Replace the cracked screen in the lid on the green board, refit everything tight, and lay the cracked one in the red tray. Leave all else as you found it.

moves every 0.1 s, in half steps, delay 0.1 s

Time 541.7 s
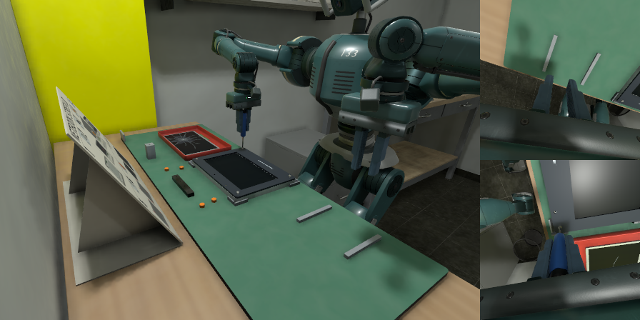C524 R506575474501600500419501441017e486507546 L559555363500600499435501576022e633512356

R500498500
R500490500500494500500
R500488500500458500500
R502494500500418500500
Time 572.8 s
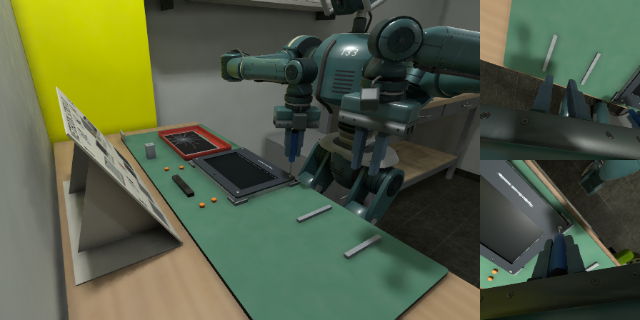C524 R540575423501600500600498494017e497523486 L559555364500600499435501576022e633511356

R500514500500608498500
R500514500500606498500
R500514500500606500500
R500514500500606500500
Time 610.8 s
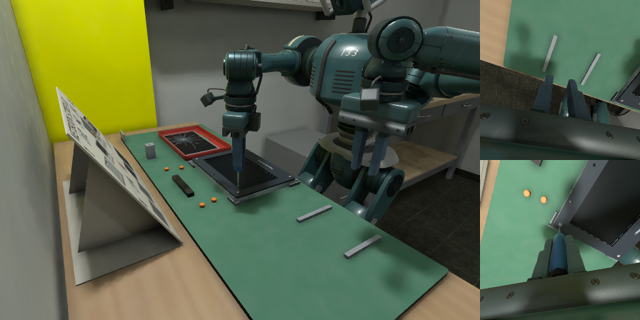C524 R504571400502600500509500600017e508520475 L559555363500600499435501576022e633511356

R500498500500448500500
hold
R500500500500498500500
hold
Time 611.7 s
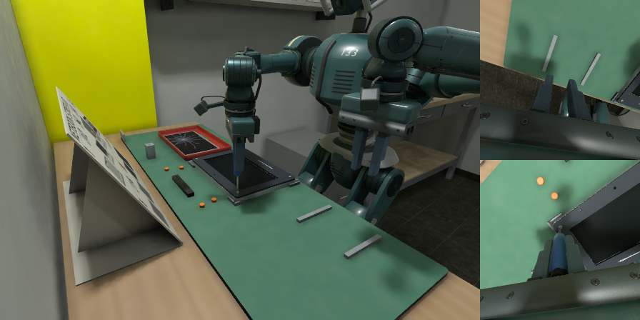C524 R503575400502600500483500599017e508521475 L559555363500600499435501576022e633511356

R500520500
hold
hold
hold
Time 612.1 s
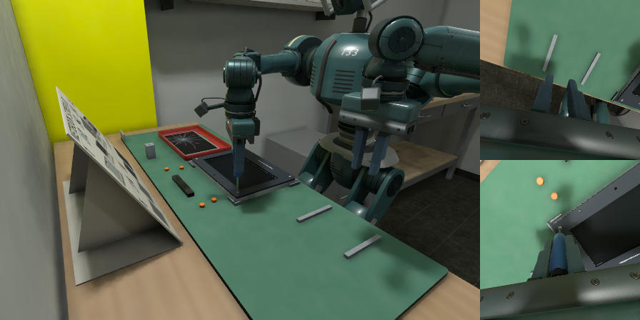C524 R503575400501600500483500599017e507522475 L559555364500600499435501576022e633511356

R500520500500546498500e498518502
R500520500500592498500e498518502
R500520498502610498500e504514498
R500520498502612500500e504510498
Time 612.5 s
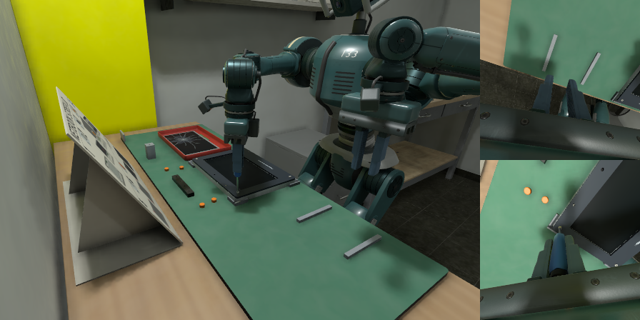C524 R503575400502600500526500597017e507523475 L559555364500600499435501576022e633512356

R500518498500614500500e500512500
R500518500500614500500
R500518498498614498500
R500518498498614500500
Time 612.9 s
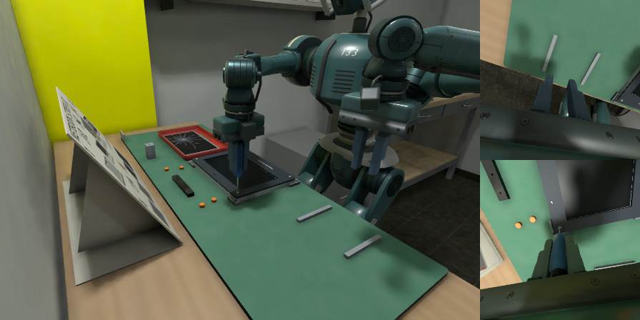C524 R503575400502600501589498545017e508523475 L559555364500600499435501576022e633511356

R500518498500614500500
R500518498500612500500
R498518498500612500500
R498518498500614498500
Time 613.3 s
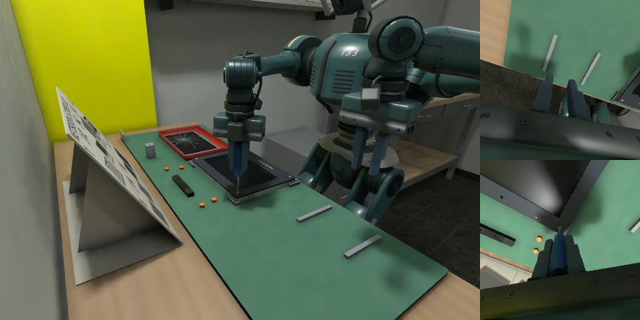C524 R504575400501600500593499464017e508524475 L559555364500600499435501576022e633511356

R498518498500614500500
R500518498500612500500
R498518498500612500500
R498518498500614500500
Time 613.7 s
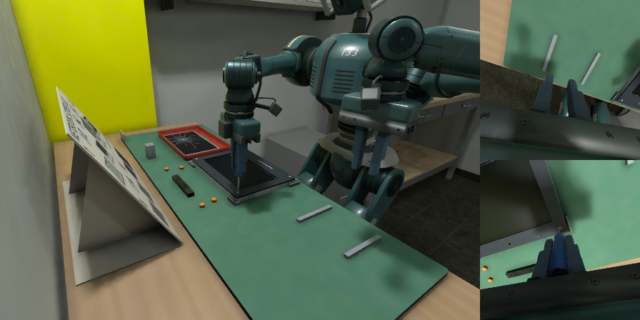C524 R504575400502600500536500407017e508524474 L559555364500600499435501576022e633511356

R498518498500614500500
R498518500500614502500
R498518500500612500500e498518502
R498518500500612500500e500520500
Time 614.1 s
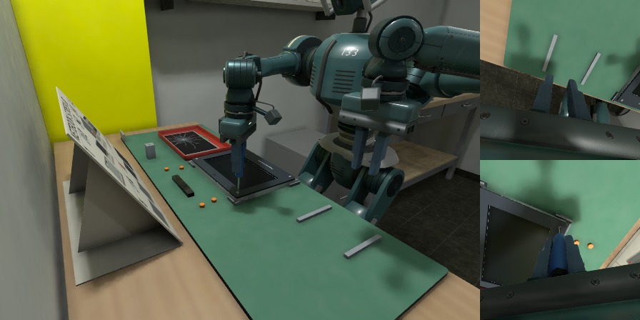C524 R504575400502600500446501416017e508525475 L559555364500600499435501576022e633512356

R498518500500614500500
R498518500500606500500
R498518500500566498500
R498518500502526500500
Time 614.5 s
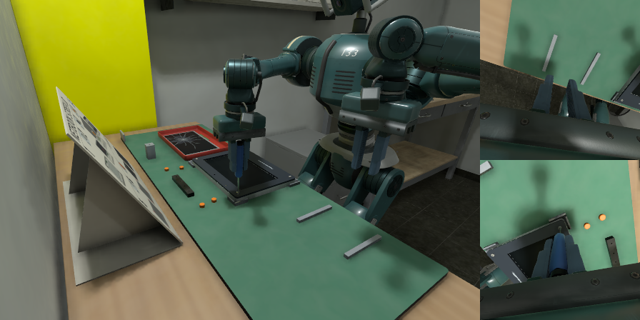C524 R503575400502600500405502470017e508527475 L559555364500600499435501576022e633512356

R498518500502506500500
hold
R498516500
R500504500
R500492500500494500500
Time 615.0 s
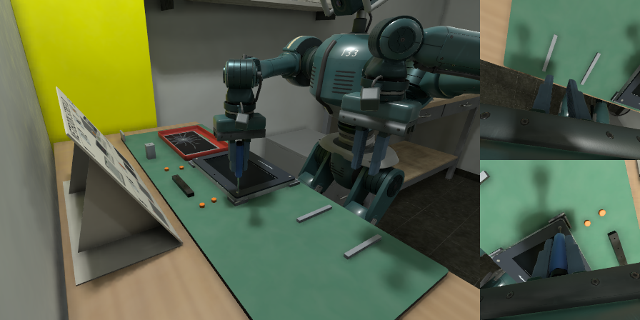C524 R503575400502600500404502472017e508526475 L559555364500600499435501576022e633512356

R500488500500458500500
R500490500500418500500
R500498500500398500500
R500502500500396500500
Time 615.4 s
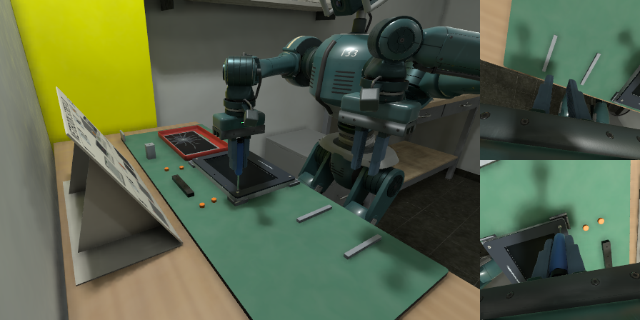C524 R503574400502600500417502444017e508525475 L559555364500600499435501576022e633512356

R500500500500396500500
R500500500500396500500
R500500500500394500500
R500500500500396500500
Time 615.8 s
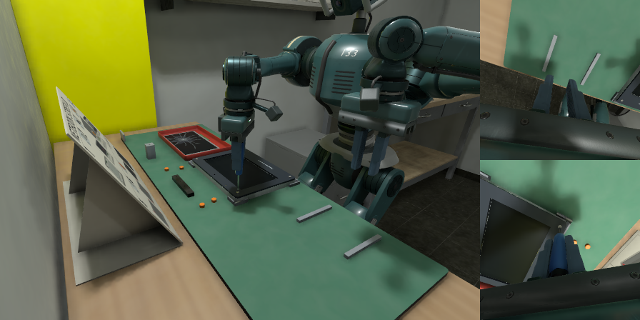C524 R503574400502600500481501402017e508524475 L558555363500600499435501576022e633512356

R500500500500396500500
R500500500500396500500
R500500500500396500500
R500500500500394500500
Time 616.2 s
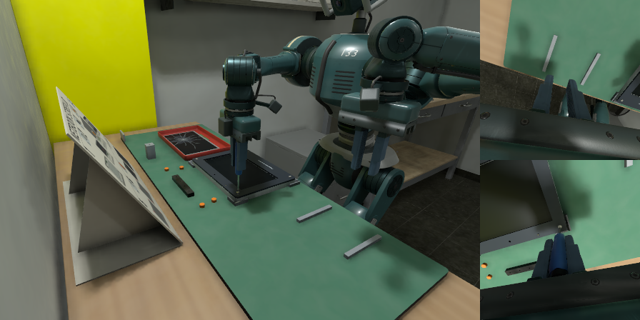C524 R503574400502600501556499417017e508523475 L558555363500600499435501576022e633512356

R500500500498394500500
R500500500498396500500
R500500500500396500500
R500500500500396500500
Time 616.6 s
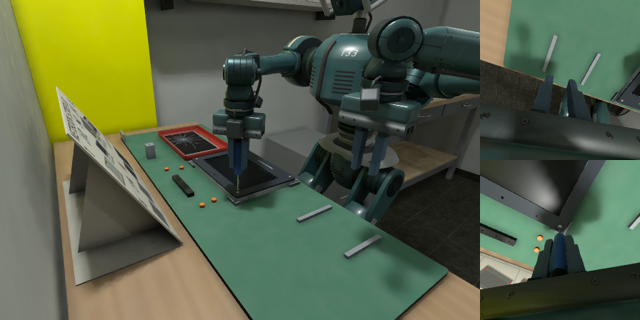C524 R503574400502600500600498491017e507522475 L558555363500600499435501576022e633512356

R500500500500396500500
R500500500500394500500
R500500500500394500500
R500500500500396500500
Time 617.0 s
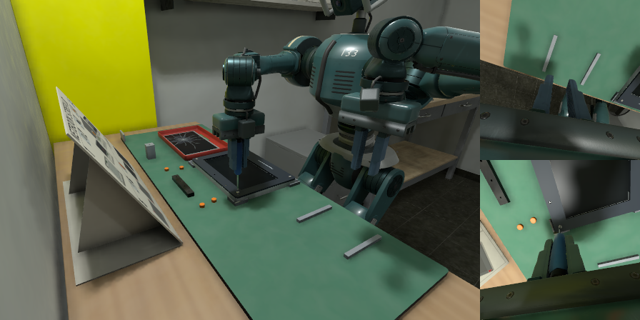C524 R503574400502600500582498557017e507522475 L558555363500600499435501576022e633512356

R500500500500396500500
R500500500500396500500
R500500500500396500500
R500502500500402500500e502506498 Le500502500
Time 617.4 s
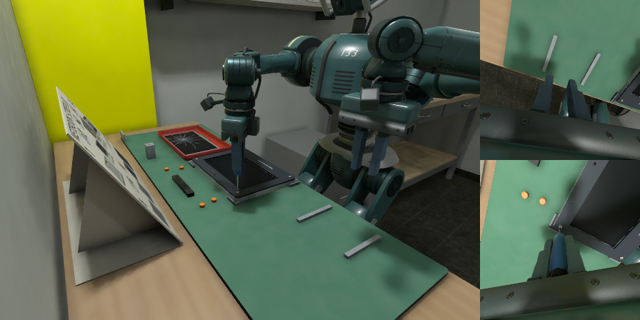C524 R503574400502600500518500598017e507521475 L558555363500600499435501576022e633512356

R500512500500438500500
R500520500500486500500
R500514500500540500500
R500512500502582500500
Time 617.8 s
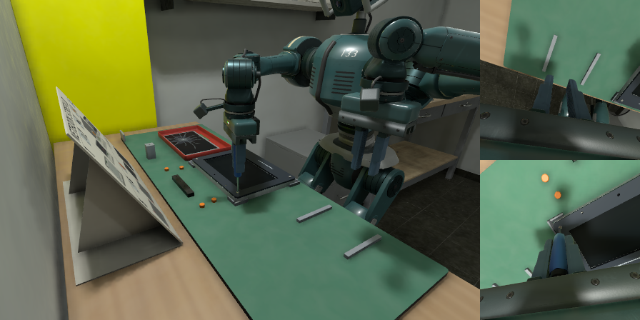C524 R503575400502600500478501597017e507523475 L559555364500600499435501576022e633512356

R498512500502602500500
R498512500500608500500
R498512500500608500500
R500512500500606500500
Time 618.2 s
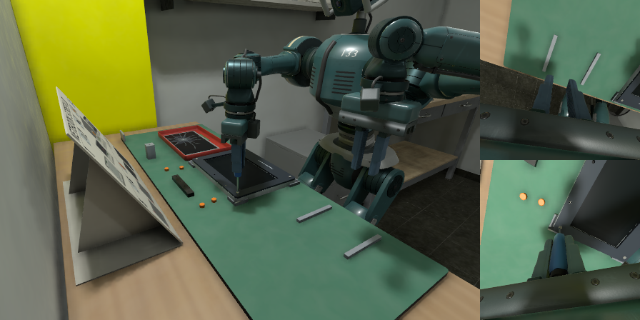C524 R503575400502600500540499592017e508523475 L559555364500600499435501576022e633512356

R500512500500606500500
R500512500500608498500
R498512500500608498500
R500512500500608500500
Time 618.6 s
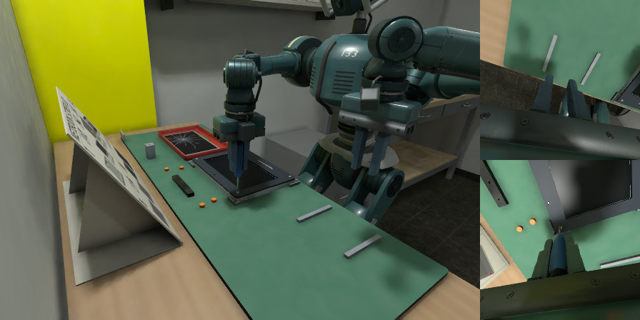C524 R503575400502600500593499536017e508523475 L559555364500600499435501576022e633512356

R500512500500608500500e500514498
R500512500500606498500
R500512498500606498500
R500512498500608500500
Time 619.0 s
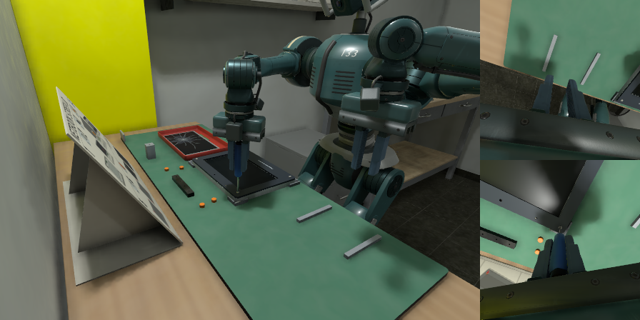C524 R503575400502600500587498451017e508524475 L559555364500600499435501576022e633512356

R500512498500608500500
R500512498500606500500
R500510498498608500500
R500510498498608500500
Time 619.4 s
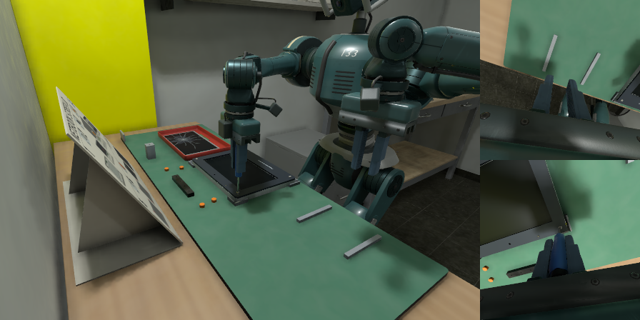C524 R503575400501600501527500404017e508525474 L559555364500600499435501576022e633512356

R498510498498608498500
R498510498498606498500
R500510498500606500500
R500510498500608500500e502514500
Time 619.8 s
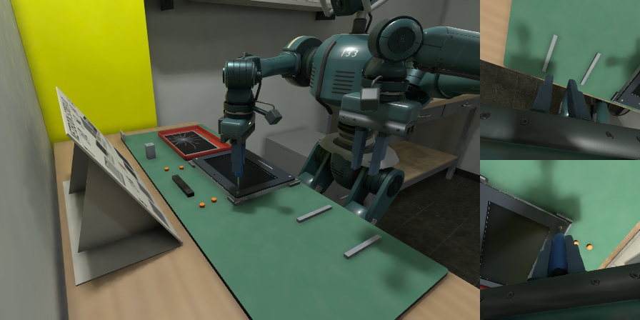C524 R503575400502600500459501409017e508525475 L559555364500600499435501576022e633512356

R498510498500608500500e502518504
R498510498498600500500
R498510498498564500500
hold
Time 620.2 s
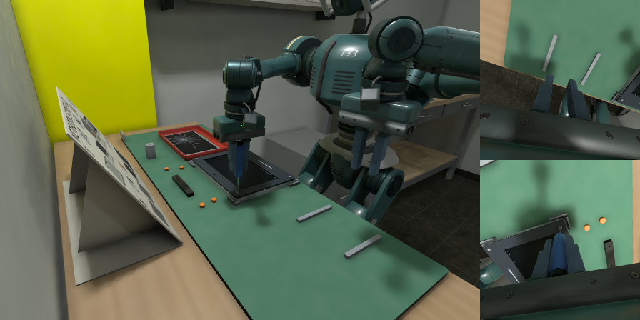C524 R504575400502600501407502463017e508527474 L559555364500600499435501576022e633512356

R498510498500506500500
hold
hold
R498500498
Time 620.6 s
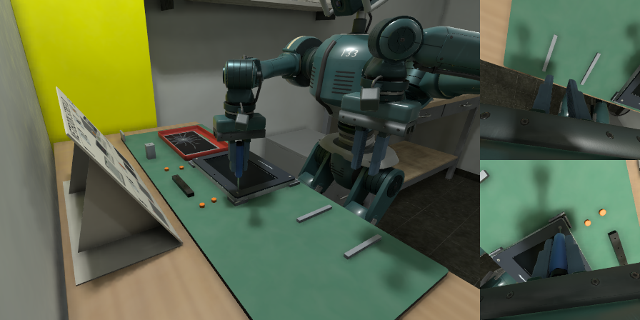C524 R504575400502600501404502472017e509527474 L559555364500600499435501576022e633512356

R498490500498494500500
R500490500498458500500
R500494500500418500500
R500498500500400500500
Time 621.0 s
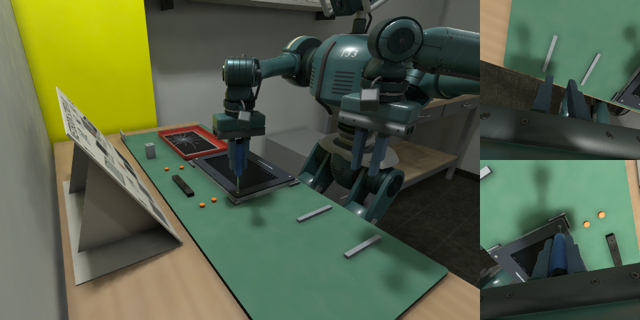C524 R503574400502600500408502460017e508526475 L558555363500600499435501576022e633512356

R500500500500396500500
R498500500500396500500
R500500500500396500500
R500500500500396500500
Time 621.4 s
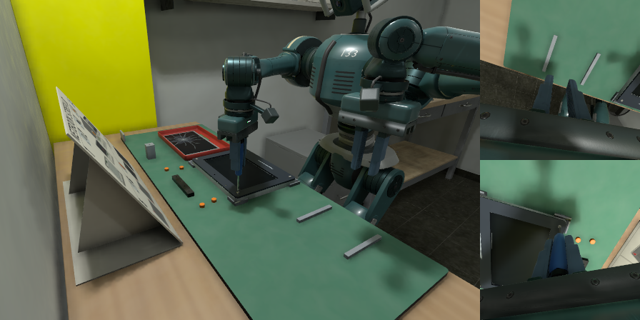C524 R503574400502600500462501407017e508525475 L558555363500600499435501576022e633512356

R498500500500396500500
R498500500500396500500
R500500500498394500500
R500500500498394500500
